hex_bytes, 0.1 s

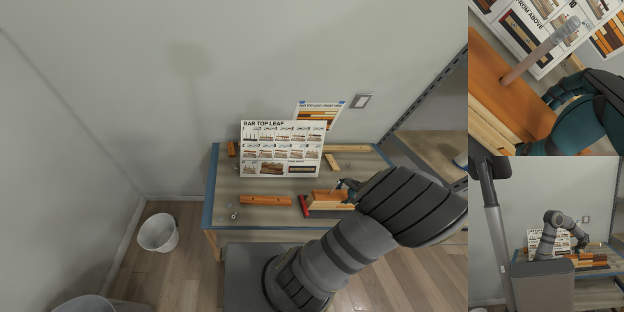R 448 581 327, 2 100 -1, 0 1 100, 55, tips 12 5 105, 17 73 105, 3 73 105. Base. Head 0 47. Camera 713, 0 73 68, 100 0 0

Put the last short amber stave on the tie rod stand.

8098157188008008005447FF80C800800800800800800800800800800800800
